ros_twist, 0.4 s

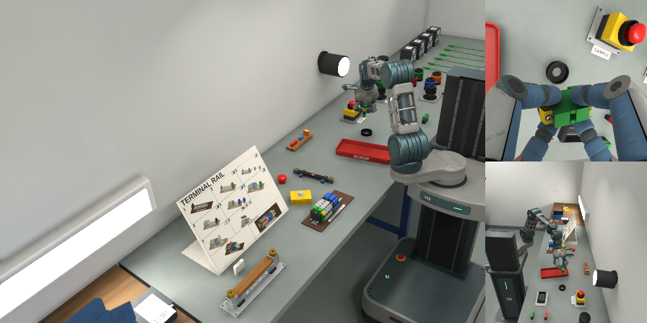R -187 -461 976, -38 -20 -90, -86 43 27, 22, tips 0 -20 155, 20 0 155, 0 20 155, -20 0 155. Base. Camera 1586 378 2015, -61 -56 -56, -63 77 -9

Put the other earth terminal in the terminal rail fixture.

twist: {linear: {x: 0.239, y: 0.001, z: 0.027}, angular: {x: -0.06, y: 0.05, z: 0.67}}
gripper: {position: 0.007}
thumb: {thumb_x: 0.000, thumb_y: 0.000, thumb_z: 0.000}
index: {index_x: 0.000, index_y: 0.000, index_z: 0.000}
middle: {middle_x: 0.000, middle_y: 0.000, middle_z: 0.000}
ring: {ring_x: 0.000, ring_y: 0.000, ring_z: 0.000}
cmd_vel: {linear: {x: 0.000, y: 0.000}, angular: {z: 0.000}}
